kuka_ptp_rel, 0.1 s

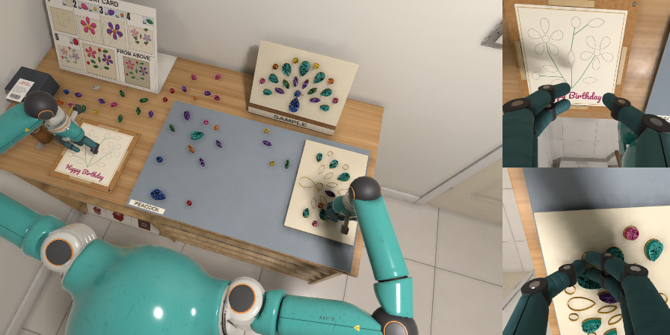R joints 114 115 -71 113 108 -92 -64, 425 -433 857, 0 0 -100, -1 100 0, 0, tips 0 -9 145, 12 7 146, -12 7 146. L joints 146 114 -89 121 -68 103 -51, 393 384 912, 1 0 -100, 0 -100 0, 40, tips 0 29 145, 12 -28 147, -12 -28 147. Torso joints 279. Base. Camera 102 -242 1812, 39 11 -92, 29 -96 1

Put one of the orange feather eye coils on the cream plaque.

R: PTP_REL {A1 0.21, A2 -0.07, A3 0.39, A4 -0.22, A5 0.19, A6 -0.60, A7 0.03}
R: GRIP(23.6)
